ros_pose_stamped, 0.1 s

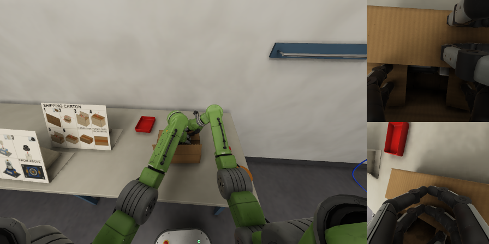R 618 -38 129, 22 56 -80, 15 -83 -54, 0, tips 18 -7 146, 18 6 146, -18 1 143, -18 -11 147. L 550 1 107, 23 1 -97, -1 -100 -1, 119, tips 17 67 147, 18 -67 147, -18 -69 147, -18 69 147. Base. Head -3 44. Camera 115 -6 710, 72 -4 -70, -5 -100 0
right_pose: {position: {x: 0.6185, y: -0.0378, z: 0.1290}, orientation: {x: -0.947, y: -0.042, z: -0.127, w: 0.292}}
right_gripper: {position: 0.0000}
right_thumb: {thumb_x: 0.0183, thumb_y: -0.0069, thumb_z: 0.1457}
right_index: {index_x: 0.0184, index_y: 0.0062, index_z: 0.1463}
right_middle: {middle_x: -0.0184, middle_y: 0.0006, middle_z: 0.1428}
right_ring: {ring_x: -0.0184, ring_y: -0.0107, ring_z: 0.1471}
left_pose: {position: {x: 0.5500, y: 0.0015, z: 0.1070}, orientation: {x: -0.993, y: 0.004, z: -0.115, w: 0.005}}
left_gripper: {position: 0.1188}
left_thumb: {thumb_x: 0.0171, thumb_y: 0.0674, thumb_z: 0.1471}
left_index: {index_x: 0.0184, index_y: -0.0675, index_z: 0.1472}
left_middle: {middle_x: -0.0184, middle_y: -0.0692, middle_z: 0.1465}
left_ring: {ring_x: -0.0184, ring_y: 0.0690, ring_z: 0.1466}
base: {forward: 0.0000, left: 0.0000, turn_left: 0.000}
head: {pan: -0.054, tilt: 0.767}

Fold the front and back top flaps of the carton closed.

right_pose: {position: {x: 0.6169, y: -0.0365, z: 0.1219}, orientation: {x: -0.947, y: -0.041, z: -0.124, w: 0.292}}
right_gripper: {position: 0.0001}
right_thumb: {thumb_x: 0.0182, thumb_y: -0.0043, thumb_z: 0.1449}
right_index: {index_x: 0.0184, index_y: 0.0024, index_z: 0.1452}
right_middle: {middle_x: -0.0184, middle_y: 0.0047, middle_z: 0.1448}
right_ring: {ring_x: -0.0184, ring_y: -0.0039, ring_z: 0.1443}
left_pose: {position: {x: 0.5573, y: 0.0022, z: 0.1424}, orientation: {x: -0.989, y: -0.003, z: -0.149, w: 0.000}}
left_gripper: {position: 0.1039}
left_thumb: {thumb_x: 0.0185, thumb_y: 0.0590, thumb_z: 0.1461}
left_index: {index_x: 0.0184, index_y: -0.0609, index_z: 0.1468}
left_middle: {middle_x: -0.0184, middle_y: -0.0603, middle_z: 0.1467}
left_ring: {ring_x: -0.0184, ring_y: 0.0604, ring_z: 0.1467}
base: {forward: 0.0001, left: 0.0000, turn_left: 0.000}
